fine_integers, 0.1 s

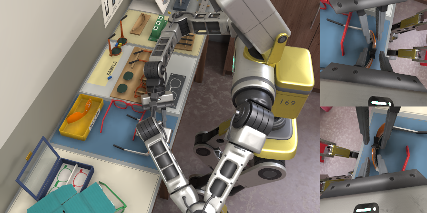R 332 97 34, -21 52 -83, 93 37 0, 22. L 327 147 45, -5 -52 -86, -100 10 0, 34. Base. Camera 202 827 1040, 11 -63 -77, -98 -18 1
33193,9713,3354,-14677,-21628,-4507,2199,32738,14703,4466,18069,-19977,5055,3407,0,0,0

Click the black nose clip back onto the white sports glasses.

33213,9615,4153,-14662,-21626,-4506,2199,32818,14819,5266,18078,-19981,5043,3407,6,-1,2
